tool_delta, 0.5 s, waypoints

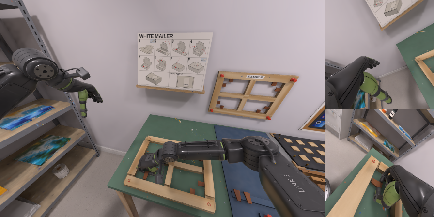R -80 581 288, -3 100 -1, -97 -3 25, 9, tips 18 30 106, 18 63 108, 6 45 63, -10 43 56, -22 42 50. L -307 252 404, 0 100 1, -5 1 -100, 96, tips 15 12 123, 21 -106 124, 4 -106 125, -13 -107 122, -28 -104 102. Base. Camera 589, 0 54 84, 100 0 0

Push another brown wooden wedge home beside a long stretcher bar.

R505501502500499500491t500508496i501492497m500500501r500500500l501499501 L500500500500500500500 B500500500
